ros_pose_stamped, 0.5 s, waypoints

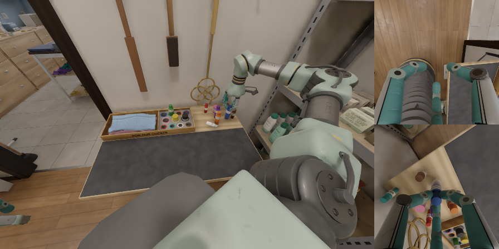R 403 -570 108, 0 0 -100, -3 100 0, 17, tips 0 -17 146, 14 8 146, -14 8 147. L 390 300 145, 18 1 -98, 98 1 18, 48, tips 0 32 147, 27 -16 147, -28 -16 147. Base. Head -36 46. Camera 90 -48 545, 56 -40 -72, -58 -81 0
right_pose: {position: {x: 0.4032, y: -0.5701, z: 0.1083}, orientation: {x: -0.017, y: 1.000, z: 0.001, w: 0.002}}
right_gripper: {position: 0.0166}
right_thumb: {thumb_x: 0.0000, thumb_y: -0.0171, thumb_z: 0.1463}
right_index: {index_x: 0.0136, index_y: 0.0078, index_z: 0.1465}
right_middle: {middle_x: -0.0141, middle_y: 0.0078, middle_z: 0.1466}
left_pose: {position: {x: 0.3896, y: 0.3001, z: 0.1450}, orientation: {x: 0.701, y: 0.708, z: 0.066, w: 0.061}}
left_gripper: {position: 0.0479}
left_thumb: {thumb_x: 0.0000, thumb_y: 0.0317, thumb_z: 0.1466}
left_index: {index_x: 0.0274, index_y: -0.0157, index_z: 0.1469}
left_middle: {middle_x: -0.0280, middle_y: -0.0164, middle_z: 0.1471}
base: {forward: 0.0000, left: 0.0000, turn_left: 0.000}
head: {pan: -0.621, tilt: 0.800}

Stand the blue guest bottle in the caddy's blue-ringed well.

right_pose: {position: {x: 0.4080, y: -0.5612, z: 0.1507}, orientation: {x: -0.017, y: 1.000, z: 0.001, w: 0.002}}
right_gripper: {position: 0.0012}
right_thumb: {thumb_x: 0.0000, thumb_y: -0.0080, thumb_z: 0.1423}
right_index: {index_x: 0.0036, index_y: 0.0008, index_z: 0.1405}
right_middle: {middle_x: -0.0031, middle_y: 0.0017, middle_z: 0.1405}
left_pose: {position: {x: 0.3895, y: 0.3003, z: 0.1450}, orientation: {x: 0.701, y: 0.708, z: 0.065, w: 0.062}}
left_gripper: {position: 0.0480}
left_thumb: {thumb_x: 0.0000, thumb_y: 0.0319, thumb_z: 0.1466}
left_index: {index_x: 0.0274, index_y: -0.0155, index_z: 0.1470}
left_middle: {middle_x: -0.0272, middle_y: -0.0158, middle_z: 0.1470}
base: {forward: -0.0001, left: -0.0001, turn_left: 0.001}
